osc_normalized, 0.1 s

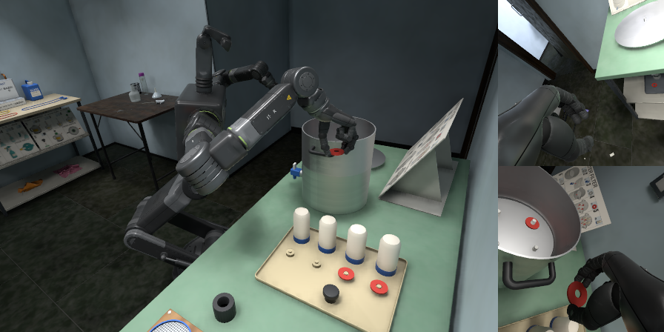R 444 -422 274, 3 -13 -99, 97 26 0, 33, tips 15 22 124, 23 71 125, 7 71 125, -10 42 56, -22 42 51. L 384 331 161, 0 0 -100, -100 0 0, 26, tips 15 -26 124, 24 -67 125, 6 -67 125, -10 -41 66, -21 -39 60. Base. Camera 220 -1144 641, -2 88 -48, 100 -2 -8

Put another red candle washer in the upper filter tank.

[0.071, 0.135, 0.049, 0.000, 0.004, 0.073, 0.61, 0.000, 0.000, 0.000, 0.000, 0.000, 0.000, 0.000, 0.000, 0.000, 0.000, 0.000, 0.000, 0.000, 0.000, 0.000, 0.000, 0.000, 0.000, 0.000, 0.000, 0.000, 0.46, 0.000, 0.000, 0.000, 0.000, 0.000, 0.000, 0.000, 0.000, 0.000, 0.000, 0.000, 0.000, 0.000, 0.000, 0.000, 0.000, 0.000, 0.000]
